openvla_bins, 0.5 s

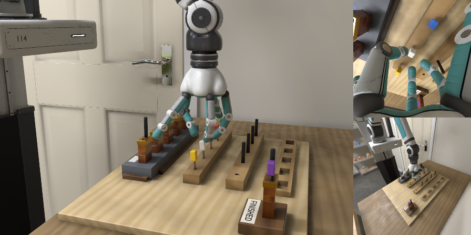R 61 34 843, 1 97 25, 75 16 -64, 35, tips 0 -25 146, 113 -37 129, 15 20 147, -15 20 147, -113 -36 129. Base. Camera 343, -1 -97 -25

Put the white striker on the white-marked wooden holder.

127 144 132 128 131 129 40 128 132 128 128 128 128 126 125 128 130 124 128 128 128 128 128 128 128
